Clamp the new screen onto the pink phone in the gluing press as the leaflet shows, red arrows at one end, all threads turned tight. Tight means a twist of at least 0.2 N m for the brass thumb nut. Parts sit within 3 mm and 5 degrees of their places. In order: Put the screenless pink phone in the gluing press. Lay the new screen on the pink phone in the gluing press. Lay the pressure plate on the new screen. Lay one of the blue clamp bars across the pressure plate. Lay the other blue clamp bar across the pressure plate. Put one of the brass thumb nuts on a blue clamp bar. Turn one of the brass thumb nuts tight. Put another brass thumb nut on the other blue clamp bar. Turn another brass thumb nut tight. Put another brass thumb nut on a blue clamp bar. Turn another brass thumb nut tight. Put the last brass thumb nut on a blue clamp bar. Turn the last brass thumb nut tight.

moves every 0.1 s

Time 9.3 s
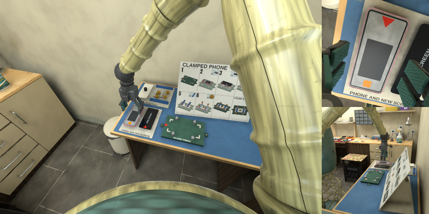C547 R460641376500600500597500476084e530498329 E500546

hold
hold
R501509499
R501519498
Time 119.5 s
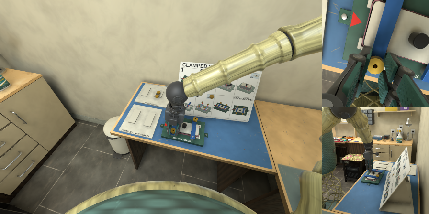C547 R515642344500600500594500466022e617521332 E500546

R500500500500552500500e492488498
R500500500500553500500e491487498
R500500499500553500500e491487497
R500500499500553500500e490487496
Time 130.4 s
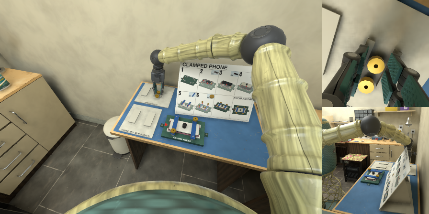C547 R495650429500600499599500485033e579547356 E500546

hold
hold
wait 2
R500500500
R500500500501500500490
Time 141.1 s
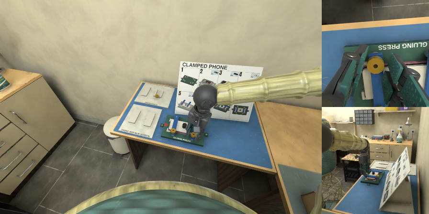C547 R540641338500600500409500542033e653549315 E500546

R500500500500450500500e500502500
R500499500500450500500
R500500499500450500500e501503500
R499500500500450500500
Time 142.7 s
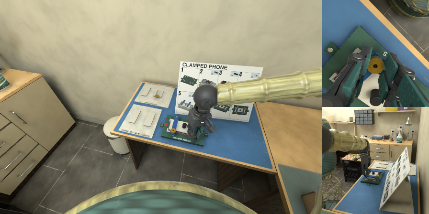C547 R540641338499600500401499488022e653550315 E500546

R500500499500551499500e500499501
R500500499500551500500
R500500499500550500500e500499500
R500500499500550499500
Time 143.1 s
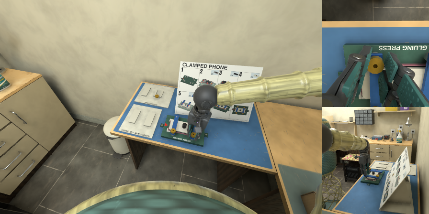C547 R540641338499600501420499559022e653550315 E500546

R500500500500550500500e500499500
R500500500500551500500
R500500499500551500500e498499501
R500500499500550500500
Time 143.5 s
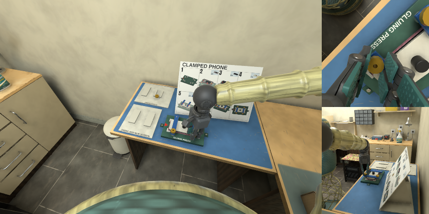C547 R540642338500600501482499598022e652549315 E500546

R500500499500550500500e499499500
R500500499500551500500
R500500499500552500500e498500501
R500500499500552500500
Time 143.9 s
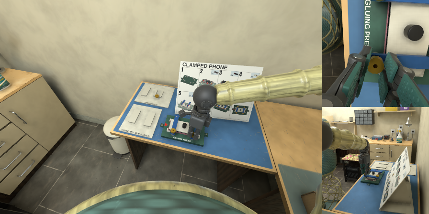C547 R540641338500600501555499583022e652548315 E500546

R500500499500552500500e498500501
R500500499500552500500
R500500499499553500500e499499500
R500500499499553500500
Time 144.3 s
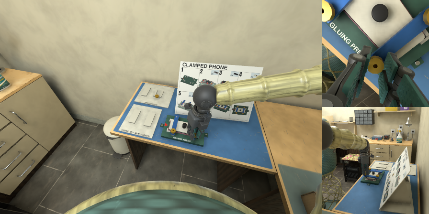C547 R540641338500600500598500520022e652547315 E500546

R500500499500552500500e499499500
R500500499500553500500
R500500499500553500500e500499500
R500500499500552500500
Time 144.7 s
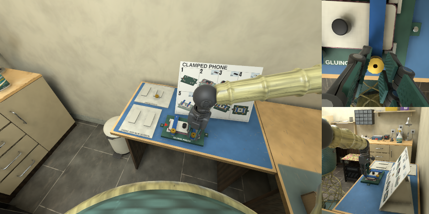C547 R540642338500600500583500445022e651546315 E500546

R500500499500552500500e499499500
R500500499500553500500
R500500499500543500500e498499500
R500500499500522500500
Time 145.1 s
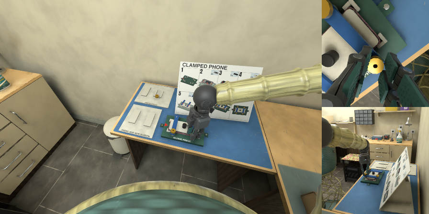C547 R540642338500600500525500403022e651545315 E500546

hold
hold
R500500500500500500500
hold
hold
hold
R500500500500500500500
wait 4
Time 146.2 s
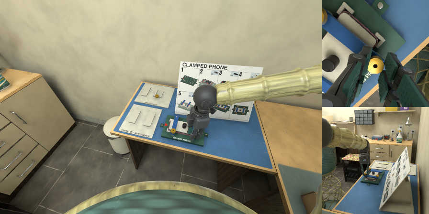C547 R540642338499600500519500402022e651545315 E500546

R500500500500480499510
R500500499500461499500e500500501
R499499499499452500500e501504501
R499499500499450500500
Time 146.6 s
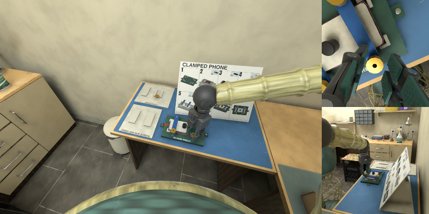C547 R540642338500600499569500427032e651546315 E500546

R500500500500448500500e500502500
R500500500500448500500
R500500500500448500500e501504500
R499500500500448500500
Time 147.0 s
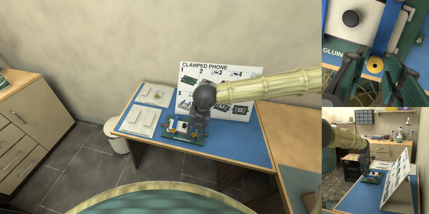C547 R540641338500600500599500487032e651546315 E500546

R499500499500447500500e500505501
R500499500500448500500
R500500500500447500500e501503500
R500500500500447500500
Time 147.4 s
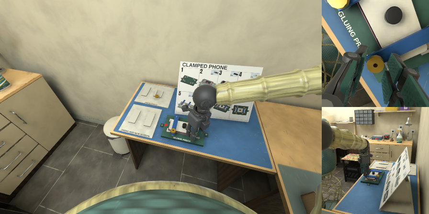C547 R540642338500600500579500561032e652547315 E500546

R499500500500448500500e501502500
R499499500500449500500
R500500500500449500500e500504500
R500500500500449500500
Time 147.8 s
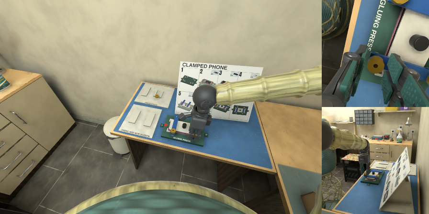C547 R540642338500600500504500600032e652548315 E500546

R500500500500450500500e502503499
R500500500500450500500
R499500500500450500500e501503500
R499500500500450500500
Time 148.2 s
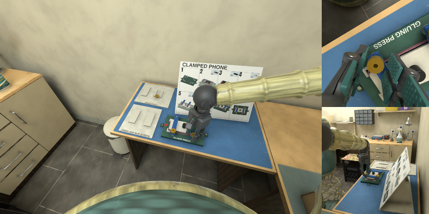C547 R540642338500600501442499582032e652549315 E500546

R500500499500450500500e502503499
R500499500500450500500
R500500500500450500500e500504500
R499500500500450500500
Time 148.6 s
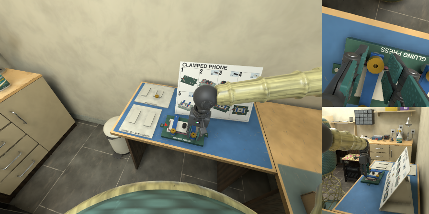C547 R540642338499600500402499521032e653550315 E500546

R500500500500450500500e500503500
R500499500500449500500
R500499500500450500500e500503500
R499500500500450500500
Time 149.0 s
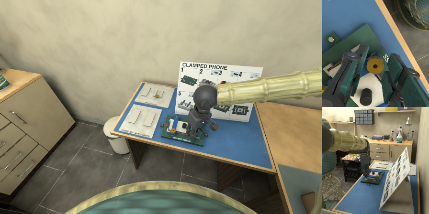C547 R540642338499600500415500448032e653551315 E500546

R499500500500450500500e499503501
R500500499500459500500
R500500499500479500500
R500500500500504500484
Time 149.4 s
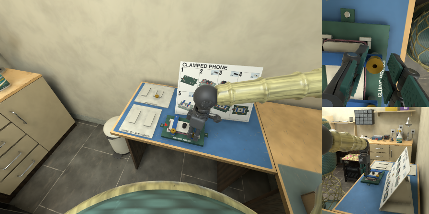C547 R540642337499600500455500411032e653551315 E500546

R499500500500529500500e499501501
R499500500500544500500
R500500499500550500500e499499500
R500500499500551500500
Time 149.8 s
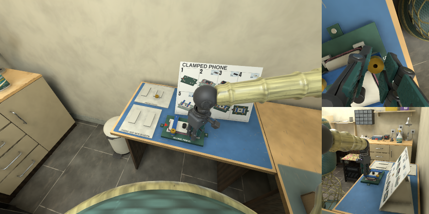C547 R540642338499600500415500448023e653550315 E500546

R500500499500551500491e499500500
R500500499500550500500
R500500499500550500500e500500500
R500500499499550500500
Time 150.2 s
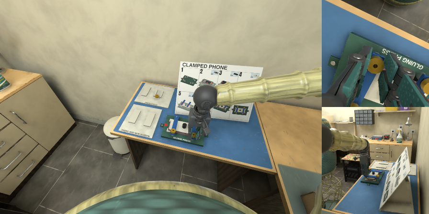C547 R540642338500600501402499520022e653550315 E500546

R500500499499551500500e500499500
R500500499500550500500
R500500499500550499500e500499501
R500500499500550499500
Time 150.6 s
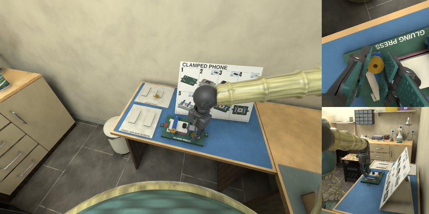C547 R540642338500600501442499582022e653549315 E500546

R500500499500550500500e500499500
R500500499500551500500
R500500499500551500500e498501501
R500500499500551500500
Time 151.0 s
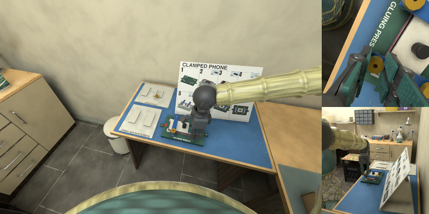C547 R540642338500600501514499599022e652548315 E500546

R500500499500551500500e499499500
R500500499500552500500
R500500499500553500500e499499500
R500500499500553500500
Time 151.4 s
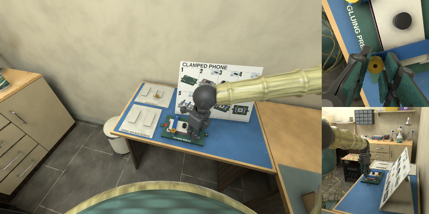C547 R540642338500600500579500561022e652547315 E500546

R500500499500552500500e500499500
R500500499500552500500
R500500499500553500500e499498500
R500500499500552500500e499500500
